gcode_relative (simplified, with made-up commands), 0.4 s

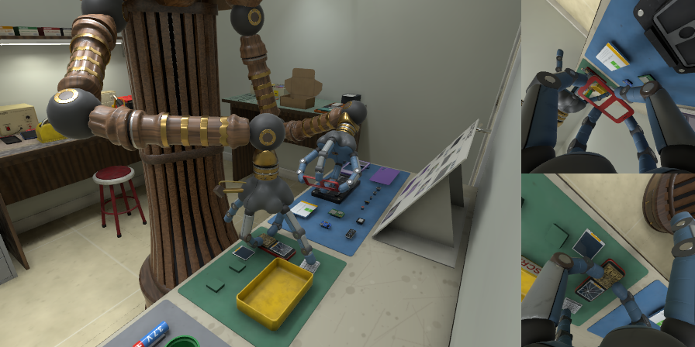R 674 -14 15, 0 0 -100, -35 94 0, 27, tips 0 -24 163, 134 0 167, 0 23 163, -134 0 167. L 615 214 98, 38 -73 -57, -19 54 -82, 41, tips 0 29 177, 62 0 178, 0 -31 178, -61 0 178. Camera 1220 -337 484, -79 45 -41, 49 87 1

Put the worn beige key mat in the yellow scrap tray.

T1 G91 G1 X0.4 Y-0.1 Z29.5 A0.0 B0.0 C0.0 S12.8
T1 M100 (thumb) 0.0 -3.1 3.2
T1 M100 (index) -9.1 0.0 5.0
T1 M100 (middle) 0.0 4.9 4.0
T1 M100 (ring) 9.1 0.0 5.9
T2 G91 G1 X0.0 Y0.0 Z0.0 A0.0 B0.0 C0.0 S25.8
